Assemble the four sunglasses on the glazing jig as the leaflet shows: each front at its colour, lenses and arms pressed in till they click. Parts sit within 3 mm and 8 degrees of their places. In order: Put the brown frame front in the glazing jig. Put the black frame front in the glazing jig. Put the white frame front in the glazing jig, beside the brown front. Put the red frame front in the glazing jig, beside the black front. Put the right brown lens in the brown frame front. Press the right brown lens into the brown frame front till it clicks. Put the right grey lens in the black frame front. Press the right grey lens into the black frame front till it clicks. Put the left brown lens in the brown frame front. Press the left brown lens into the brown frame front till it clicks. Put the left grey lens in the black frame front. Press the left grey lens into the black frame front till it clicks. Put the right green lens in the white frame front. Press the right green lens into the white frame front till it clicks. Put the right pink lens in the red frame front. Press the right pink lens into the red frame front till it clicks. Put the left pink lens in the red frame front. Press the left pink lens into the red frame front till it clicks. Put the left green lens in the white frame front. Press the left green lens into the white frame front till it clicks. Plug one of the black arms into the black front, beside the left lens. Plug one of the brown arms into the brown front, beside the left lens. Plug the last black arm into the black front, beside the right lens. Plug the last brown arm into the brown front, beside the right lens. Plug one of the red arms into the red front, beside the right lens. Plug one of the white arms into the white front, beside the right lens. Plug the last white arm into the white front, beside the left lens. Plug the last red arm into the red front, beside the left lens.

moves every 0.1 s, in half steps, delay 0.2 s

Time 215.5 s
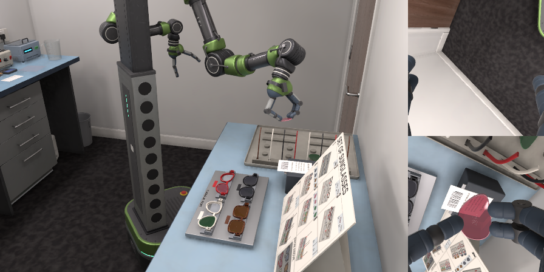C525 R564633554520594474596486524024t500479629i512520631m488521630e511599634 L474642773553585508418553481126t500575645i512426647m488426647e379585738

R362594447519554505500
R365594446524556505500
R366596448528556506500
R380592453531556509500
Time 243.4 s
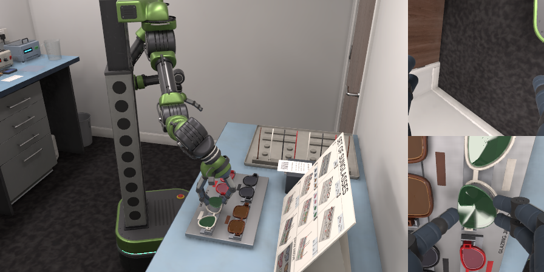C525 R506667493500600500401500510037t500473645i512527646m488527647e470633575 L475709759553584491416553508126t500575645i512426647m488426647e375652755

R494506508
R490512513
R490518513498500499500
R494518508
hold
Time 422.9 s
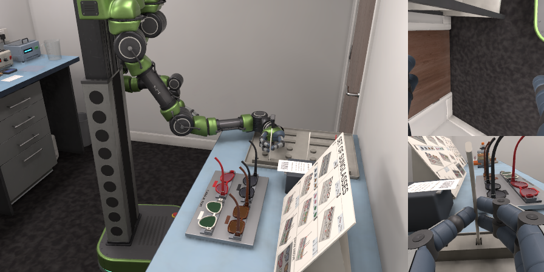C525 R560663569475501403403500525000t500492645i512508646m488508647e472655615 L474701709550585480419553525126t500575645i512426647m488426647e375643726

hold
R499490502
R499482502
R499470502
R499464502
R499458504
R499460504
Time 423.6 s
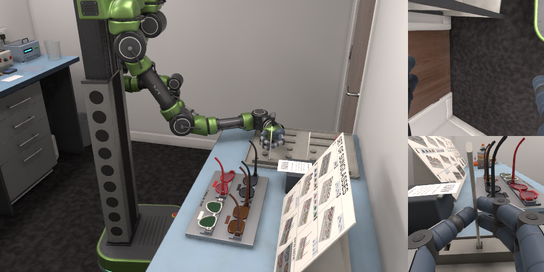C525 R560660569475501403403500525000t500492645i512508646m488508647e472655615 L474701709550585480419553525126t500575645i512426647m488426647e375643726

R498470503
hold
R498492499
hold
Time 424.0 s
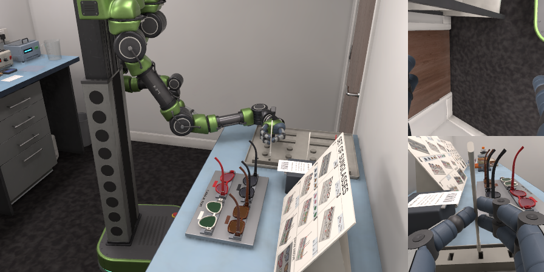C525 R560655570475502403403500525000t500492645i512508646m488508647e472655615 L474701709550585480419553525126t500575645i512426647m488426647e375643726

hold
R504494518
R507490533
R513478535498496496500
R512466517495490491500
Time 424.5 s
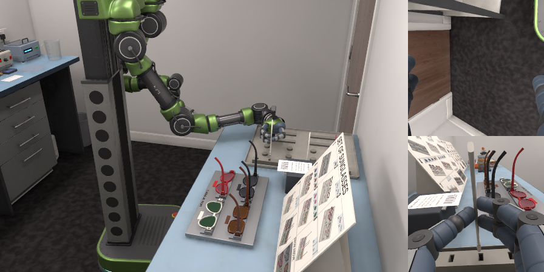C525 R561654571475501403403500525000t500492645i512508646m488508647e473654616 L474701709550585480419553525126t500575645i512426647m488426647e375643726

R507450465491482483500
R499438413487474477500
R489430373482470474500
R481424357480466474500
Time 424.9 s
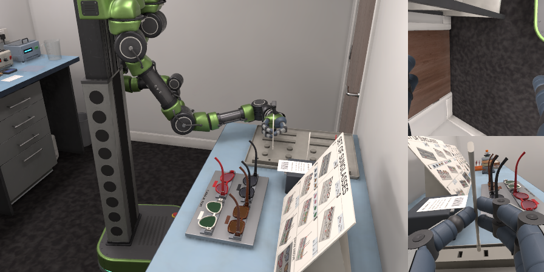C525 R563649571481500402402506519000t500492645i512508646m488508647e471656615 L474701709550585480419553525126t500575645i512426647m488426647e375643726

R475422355480462474500
R470418356478458476500
R463416358477456477500
R453416361476454482500
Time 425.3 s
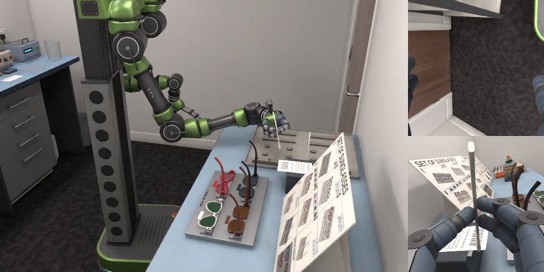C525 R561637549499492400402521500000t500492645i512508646m488508647e459661606 L474701709550585480419553525126t500575645i512426647m488426647e375643726

R442420362475454486500
R432424362476452489500
R422432362475450496500
R412446362475450503500
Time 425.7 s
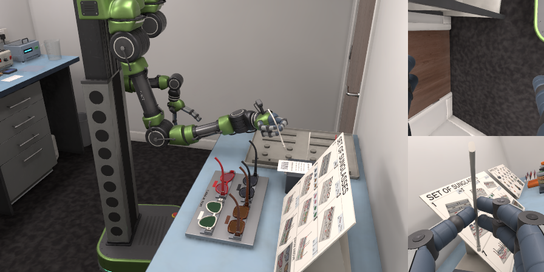C525 R555623526521479405408529473000t500492645i512508646m488508647e447664601 L474701709550585480419553525126t500575645i512426647m488426647e375643726

R399466362478450516500
R388486366479450524500
R381514373486450532500
R376538382492452537500
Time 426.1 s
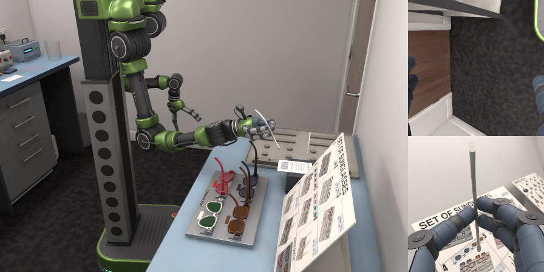C525 R542615504547468418419522446000t500492645i512508646m488508647e442664595 L474701709550584480419553525126t500575645i512426647m488426647e375643726

R374562395498454539500
R375578406501456538500
R375592419506458538500
R375596429509460537500
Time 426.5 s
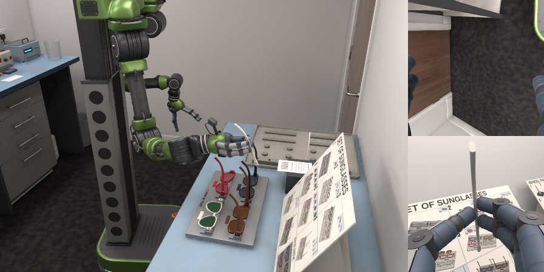C525 R523621485572476435434504425000t500492645i512508646m488508647e439662582 L474701709550584480419553525126t500575645i512426647m488426647e375643726

R372600440515460537500
R376596448518462536500
R407586454517468531500
R448572460513476525500
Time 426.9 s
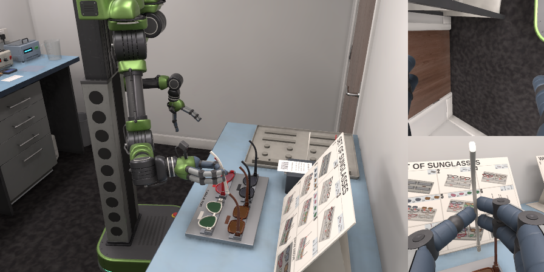C525 R504638474588495452452497412000t500492645i512508646m488508647e434656567 L474701708550584480419553525126t500575645i512426647m488426647e375643726

R493552470509486517500t500508497m500491496
R521532479505492509500
R526516490
hold
